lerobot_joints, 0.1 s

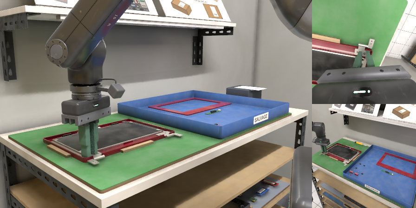R joints -8 52 83 0 44 -169, 591 11 828, 0 0 -100, 5 100 0, 13. Torso joints 462. Base. Camera 179 532 1064, 42 -89 -20, -91 -42 0
{"j1.pos": -8.2, "j2.pos": 52.3, "j3.pos": 83.2, "j4.pos": 0.0, "j5.pos": 44.4, "j6.pos": -169.0, "grip.pos": 11, "t1.pos": 461.7, "forward.pos": 0.0, "left.pos": 0.0, "turn_left.pos": 0.0}

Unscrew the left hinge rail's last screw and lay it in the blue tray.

{"j1.pos": -8.2, "j2.pos": 51.8, "j3.pos": 83.1, "j4.pos": 0.1, "j5.pos": 45.0, "j6.pos": -151.8, "grip.pos": 11, "t1.pos": 461.7, "forward.pos": 0.0, "left.pos": -0.1, "turn_left.pos": 0.0}
